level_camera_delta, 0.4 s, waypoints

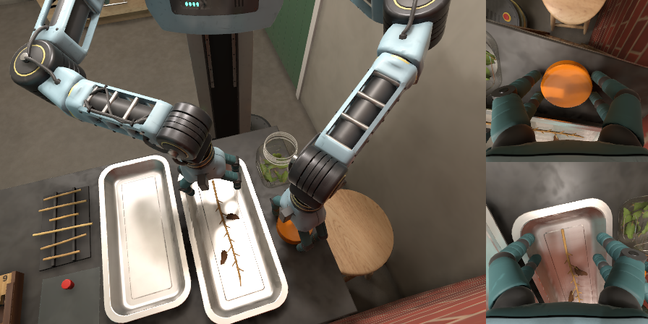R -66 586 307, 10 99 13, 99 -12 9, 88, tips 19 -54 130, 19 50 130, -19 50 130, -19 -51 130. L 110 618 218, 0 100 0, 51 0 -86, 72, tips 18 43 131, 19 -45 131, -19 -45 131, -19 44 131. Base. Camera 635, 0 86 52, 100 0 0

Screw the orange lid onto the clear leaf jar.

R511472505544547472518t500493501i500511500m500511501r500489501 L500500500500500500488t500494500i500506500m500504499r500492500
